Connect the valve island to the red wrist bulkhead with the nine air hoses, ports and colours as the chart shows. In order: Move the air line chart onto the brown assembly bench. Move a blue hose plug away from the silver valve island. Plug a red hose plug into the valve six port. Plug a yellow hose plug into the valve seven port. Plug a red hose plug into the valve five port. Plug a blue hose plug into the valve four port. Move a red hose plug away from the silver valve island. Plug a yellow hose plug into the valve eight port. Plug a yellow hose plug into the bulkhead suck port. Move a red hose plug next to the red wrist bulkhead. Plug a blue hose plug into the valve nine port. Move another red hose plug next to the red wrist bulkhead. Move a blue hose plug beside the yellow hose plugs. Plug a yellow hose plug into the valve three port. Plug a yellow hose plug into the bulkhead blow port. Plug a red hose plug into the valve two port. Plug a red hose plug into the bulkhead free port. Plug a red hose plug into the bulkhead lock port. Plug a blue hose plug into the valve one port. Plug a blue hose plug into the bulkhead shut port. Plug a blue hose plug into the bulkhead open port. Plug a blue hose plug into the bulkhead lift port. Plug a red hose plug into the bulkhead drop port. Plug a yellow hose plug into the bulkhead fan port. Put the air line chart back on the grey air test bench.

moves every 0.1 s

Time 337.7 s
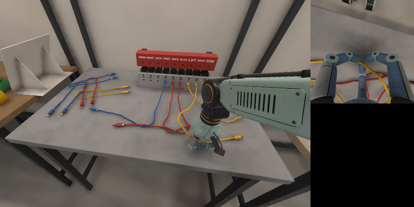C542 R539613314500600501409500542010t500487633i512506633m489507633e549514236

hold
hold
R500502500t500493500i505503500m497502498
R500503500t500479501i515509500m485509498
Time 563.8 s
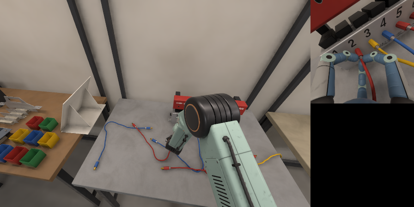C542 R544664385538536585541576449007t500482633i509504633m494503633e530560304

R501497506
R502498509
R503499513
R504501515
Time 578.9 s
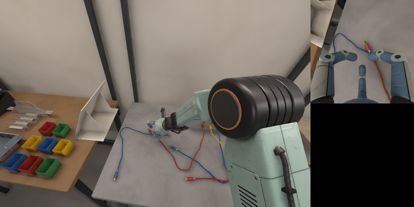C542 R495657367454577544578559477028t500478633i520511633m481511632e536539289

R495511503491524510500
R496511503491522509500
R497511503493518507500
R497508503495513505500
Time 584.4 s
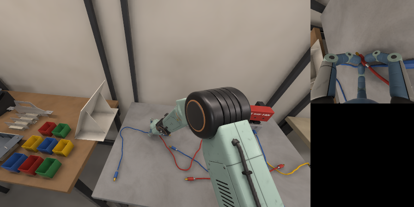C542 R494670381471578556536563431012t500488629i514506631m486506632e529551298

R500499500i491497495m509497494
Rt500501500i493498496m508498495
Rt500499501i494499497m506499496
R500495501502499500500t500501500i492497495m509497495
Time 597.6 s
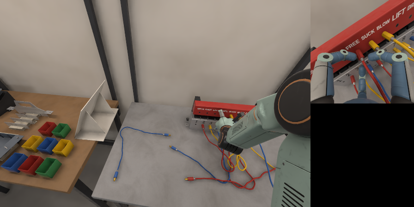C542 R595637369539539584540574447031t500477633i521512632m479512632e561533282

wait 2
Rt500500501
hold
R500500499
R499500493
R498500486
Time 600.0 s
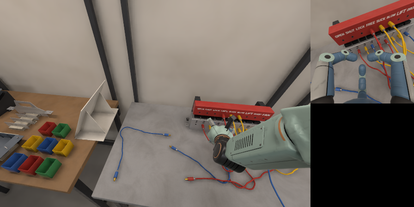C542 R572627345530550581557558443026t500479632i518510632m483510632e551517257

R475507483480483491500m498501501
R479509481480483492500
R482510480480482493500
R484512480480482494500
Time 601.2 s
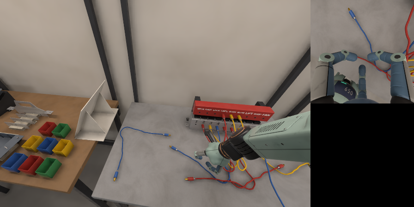C542 R552647314476595522596526493028t500478633i519511633m481511633e554516251

R501524475487485519500
R499528477489488521500
R496529481490490521500
R495527489493492519500
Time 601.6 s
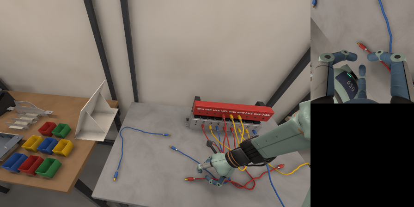C542 R550658304445584501584555503028t500478633i519511633m481511633e566525269

R494523496496494514500
R496514499498497507500
R498505499499499502500
hold
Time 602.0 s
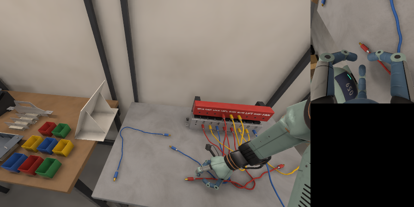C542 R549663304437578496578563505028t500478633i519511633m481511633e572533279

R500500500500500500500
hold
hold
R493505500
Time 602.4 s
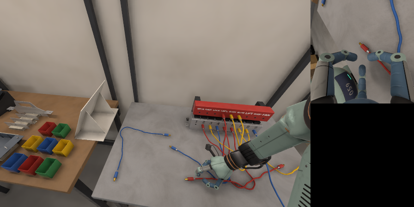C542 R548663304437578496578563505028t500478633i519511633m481511633e572533279

R485510500500501500500
R482514501500502500500
R483517501500503500500
R486520500
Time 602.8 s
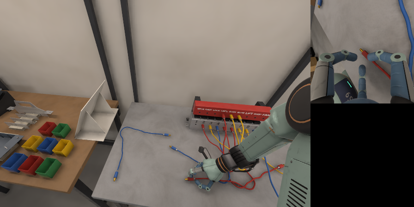C542 R541670304437578498578563502028t500478633i519511633m481511633e570537284

R491522499500501500500
R496517500
R498510500
R499504500
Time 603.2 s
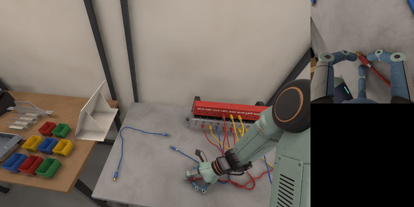C542 R539676304437578498578563502027t500478633i519509632m481510632e570542290

hold
R499503500
Ri500503501m500502501
Rm500503501
Ri500504501
Rt500505500i495500501m504500501
R499504500
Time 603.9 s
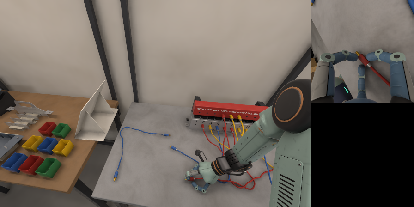C542 R539676304438578498578562502026t500479633i519509632m481509632e570542289

R499506500t500505500i495499500m504499501
Rt500499500i499502500m501502500
Rt500503498i495500497m505500498
hold
R498504500
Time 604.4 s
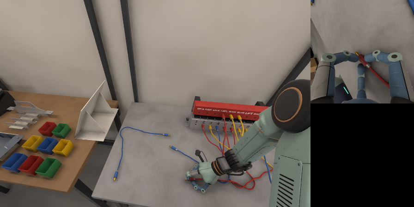C542 R539676305438578498578562502017t500482632i515506631m486505630e571543290

R498501500i496501499m502502500
R499498500
R499494500i496500499m502501499
R500490500i495499498m504500498
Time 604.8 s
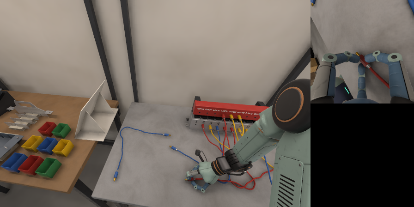C542 R539675304437578498578563502015t500485631i514507631m485507631e570542289

R500486500t500503499i494498497m506498497
R500486499i493498497m507498497
R500491500t500503499i493497496m507497496
R500497500i492497495m508497495
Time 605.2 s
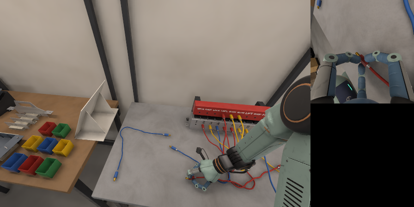C542 R539670304437578498578563502013t500487630i514506632m485507632e569537285

Rt500502499i491497495m509497495
Rt500502499i490497494m510497494
Ri491497495m509498495
R499499500500501500500i490497494m510497494
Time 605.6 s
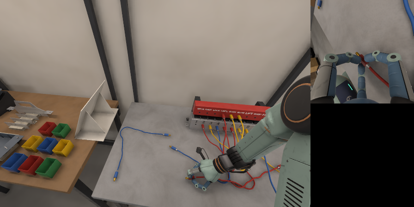C542 R539670304437578498578563502012t500488629i514506632m486506632e569537285

R492491503500503500500t500503499i488496492m512496492
R484482506500505499500i487495491m513496491
R477471510500508498500
R473462515501512498500
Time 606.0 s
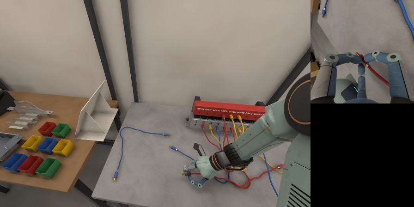C542 R534664306438578502578562497012t500489629i514506632m486506632e562531279

R477458520502515498500i487496491
R485457525504517497500t500502500
R494455529507519495500m513496492
R501456529508521494500t500501500
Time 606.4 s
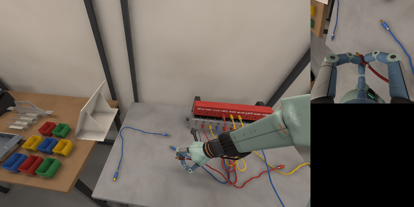C542 R526643318447582523579557479012t500489629i514506632m486506632e553518259

R507458528509523494500i487497491
R511462527509525495500m512497492
R514473524506526498500t500500501
R516483523504527500500i487498491
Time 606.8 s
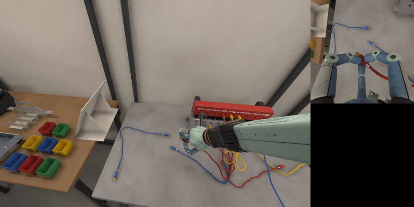C542 R531628331466581548571556457011t500490629i514506632m486506632e550513243

R519487527504526499500t500499502
R523488530505523497500i487498492m512498492
R529486532508519490500
R535482532510516483500i488498492m511498492
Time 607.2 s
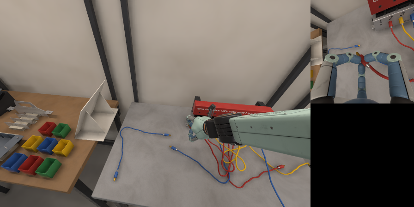C542 R543622344490577563556556439012t500489630i514506632m486507632e549513242

R535477529510516482500
R533475525509519486500m511498493
R528480516508523494500
R525490508507525501500m512498492
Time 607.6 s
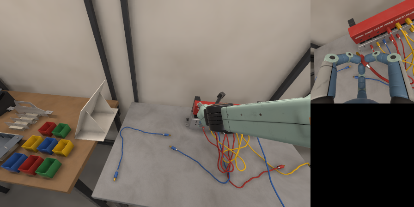C542 R558612354523568570547555431012t500488630i513507632m486507632e549514244

R533502508507523500500
R543515513507518495500
R543529518507512493500
R536538520506506494500
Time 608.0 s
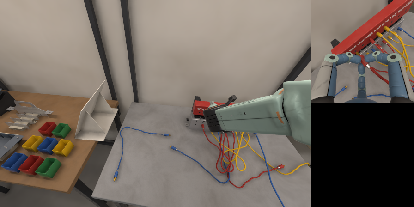C542 R575617359544559567529562427012t500488630i513507632m486507632e549518257

R525541518503502496500
R517541515
R510535510
R505525506
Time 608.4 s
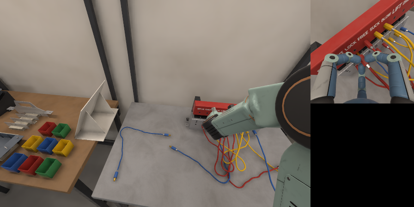C542 R584633366548556568529563428012t500488631i513507632m486507632e551527275

R502514502t500500501
hold
hold
hold
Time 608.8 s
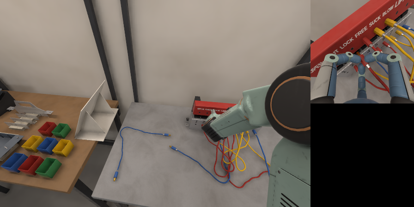C542 R584637367548556568530562428012t500488631i513507631m486507632e552529278

Ri490498493m511499493
hold
hold
Rt500499500
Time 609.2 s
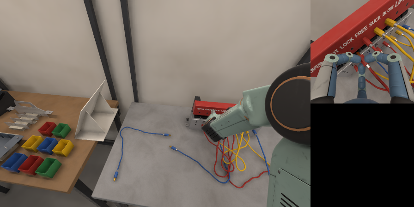C542 R584637367548556568530562428012t500488631i513507631m486507632e552529278

hold
hold
Rt500501500i489497493m512498492
R500499501t500502499i488497492m513498491
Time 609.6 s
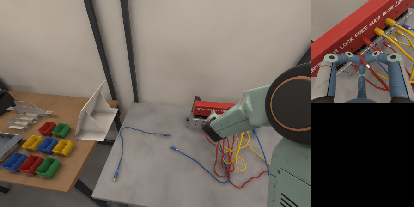C542 R584637367548556568530562428013t500487631i513507631m486507632e552529278

R499498504t500503499
R498497506
R498496507t500502499
R499496508
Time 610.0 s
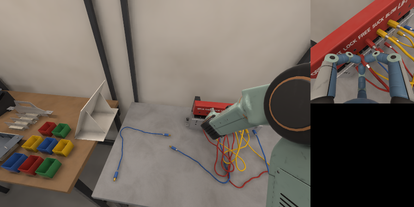C542 R584636369548556568530562428012t500488631i513507631m486507632e552529278

R500500507i488497493
R500503505m513498492
R500504503
R500504502t500500501i488497492
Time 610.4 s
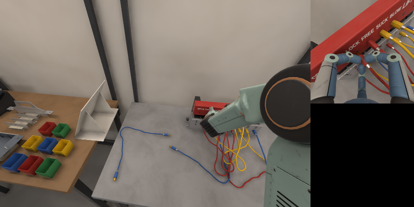C542 R584636371548556568530562428012t500488630i513507631m486507632e552530280

R501503502
R501501502
R501500503i489497493
R501500504
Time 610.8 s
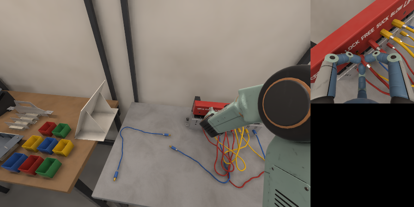C542 R584637372548556568530562428013t500488631i513507632m486507632e552531281

R501500504
Rm512497492
hold
hold
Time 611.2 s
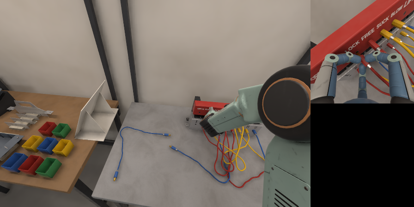C542 R584637372548556568530562428013t500488631i514507632m486509632e552531281

R500500501i488497492
R500499499
R499499495i487497492m512496491
R499500491
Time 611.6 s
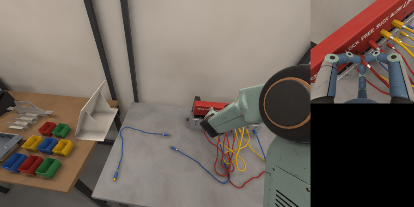C542 R584637371548556568530562428013t500488631i514507632m486508632e552530280

R499500490m512497492
R499499492t500500499
R499500495i488498492
Rm512497492
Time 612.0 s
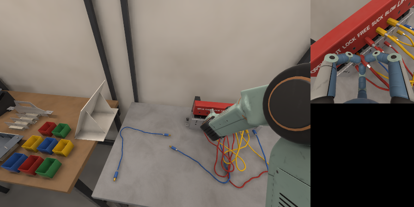C542 R583637368548556568530562428013t500488631i514507632m486508632e551529278

Rt500502499i486497491m513496491
Rt500503499i485497490m514495490
Ri484497490
Rm515496489
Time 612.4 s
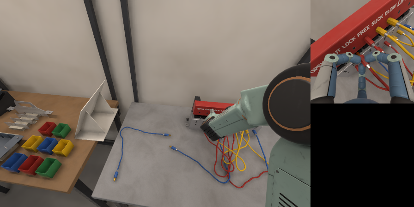C542 R583637368548556568530562428013t500488630i514507632m486507632e551529278

Ri485497490m514496490
R500500501t500501500i486497491m514497491
R501498503
R502497505
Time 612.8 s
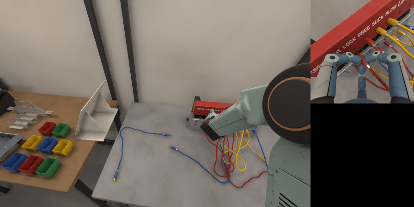C542 R583636368548556568530562428013t500488630i514507632m486507632e551529278

R502496506i486498491
R502497506t500500501m513497491
R502499505
R501503505
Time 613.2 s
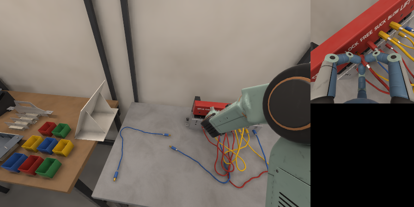C542 R584635371548556568530562428013t500488631i514507632m486507632e552529279

R500504504
R500504503
R500502502t500499501i487498492m513498492
R500502503
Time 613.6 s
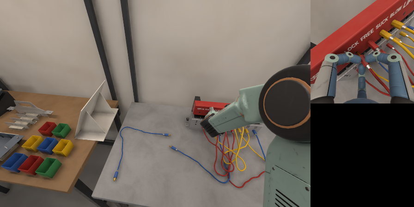C542 R584637372548556568530562428013t500488631i513508632m485507632e552530281

R500501504m514498491
R501500505i487496491
Rt500501499i486494490m515497490
hold
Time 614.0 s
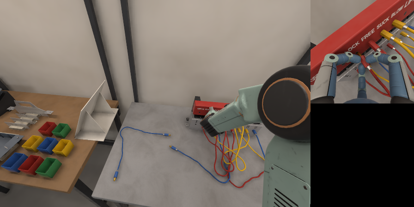C542 R584637373548556568530562428014t500488631i513510632m485507631e552531281

Rt500502499m516497490
Ri486492489m516497489
Rt500503499i486491489m517497489
hold
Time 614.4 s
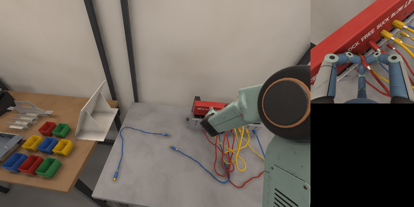C542 R585637373548556568530562428014t500488630i513510632m486507631e552531281

hold
R500499501m516498489
R500499498t500502500
R499500494i486492489
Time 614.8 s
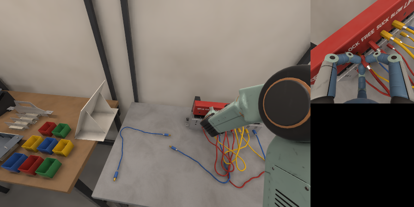C542 R584637372548556568530562428013t500488630i513509632m486507631e552530280

R499500491t500501500
R499499491i486493490m515498490
R499499492
hold
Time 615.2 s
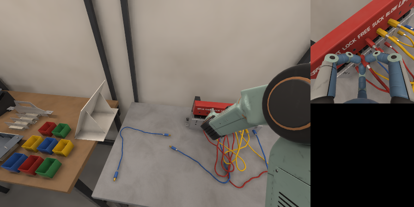C542 R584637368548556568530563428013t500488631i514507632m487508631e552529278

Ri486495490m514498491
Rt500501500
Ri486497491m513497492
hold
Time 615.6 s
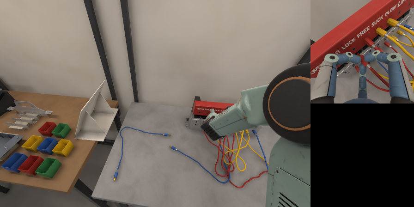C542 R584637368548556568530562428012t500488631i514506631m487509631e552529278

Rm512496492
Ri486498491
hold
R501497502
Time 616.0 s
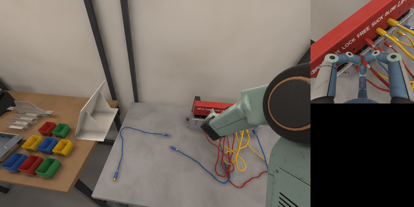C542 R584637368548556568530562428012t500488631i514506631m487509631e552529278

R501494504m512496492
R501492504m511496492
R501493504i486499491
R501497505
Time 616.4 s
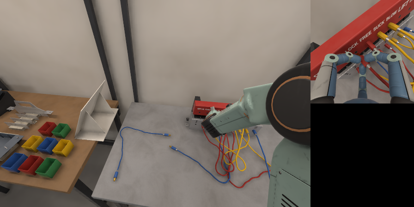C542 R584634370548556568530562428013t500488631i514506631m487509631e552528277

R501502505i485498490
R500504504m512495492
R500504502
R500503501i486499491
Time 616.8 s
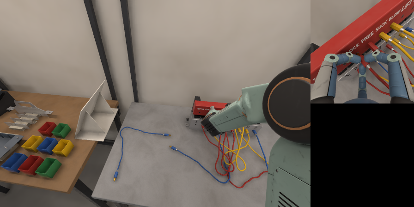C542 R584635371548556568530562428012t500488631i513506631m486508631e552529279

R500502502
R500500503m512496492
R500499503
Rt500500501
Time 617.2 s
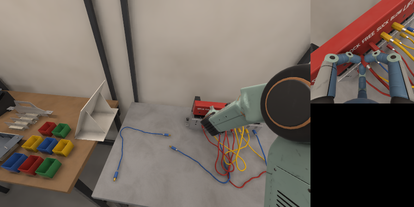C542 R585636372548556568530562428012t500488631i513506631m486508632e552530280

R500500501
hold
Ri487499492m511495492
hold
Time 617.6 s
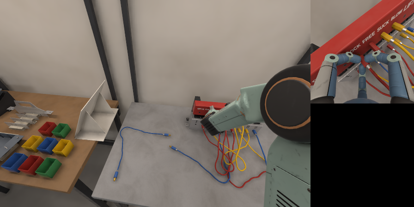C542 R585635373548556568530562428013t500488631i513507631m486508632e552530280

Rm511496492
hold
Rt500501499i485498490m514495490
R501500501t500506496i481495485m519492485
